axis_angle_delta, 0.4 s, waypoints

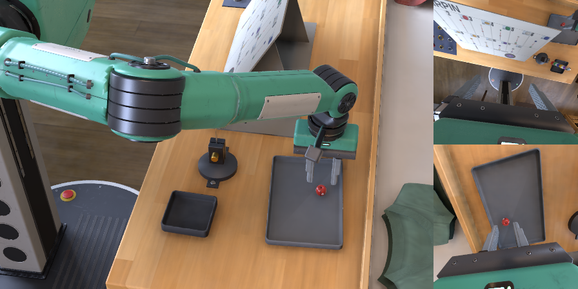R 665 -208 902, 0 0 -100, -100 2 0, 33. L 420 80 1219, 0 0 -100, 0 -100 0, 110. Camera 653 -1160 1901, -14 70 -70, 99 16 -3

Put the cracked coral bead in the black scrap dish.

right position: 0.0 -0.1 -3.4; rotation: 0.02 -1.00 -0.02 0.2
left position: 0.0 0.0 0.0; rotation: -0.45 -0.90 0.00 0.1
